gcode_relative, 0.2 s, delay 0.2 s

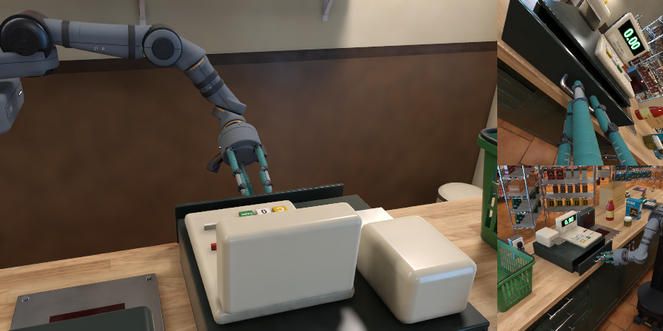R 659 -260 972, -1 -91 -42, -1 -42 91, 42. Camera 385 -1090 1469, 26 86 -43, 96 -29 1

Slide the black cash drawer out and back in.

G91 G1 X-0.3 Y-0.6 Z-0.1 A-0.2 B0.1 C-0.1 S0.0
